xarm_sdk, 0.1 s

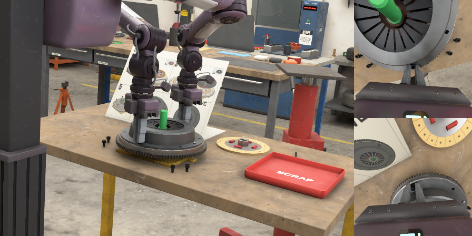R 533 -98 873, 0 0 -100, -37 -93 0, 12. L 289 -96 873, 0 0 -100, -37 -93 0, 10. Base. Camera -870 -909 1296, 83 50 -24, 53 -84 9
right.set_servo_cartesian([533.3, -97.8, 873.0, -179.9, 0.1, -21.6])
right.set_gripper_position(90)
left.set_servo_cartesian([289.1, -96.3, 872.8, 180.0, -0.2, -21.6])
left.set_gripper_position(81)
base.move(0.0, 0.0, 0.0)

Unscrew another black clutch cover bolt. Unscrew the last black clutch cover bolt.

right.set_servo_cartesian([533.2, -94.9, 873.1, -179.8, -0.3, 5.8])
right.set_gripper_position(3)
left.set_servo_cartesian([288.5, -99.1, 872.2, 179.8, -0.2, 6.1])
left.set_gripper_position(0)
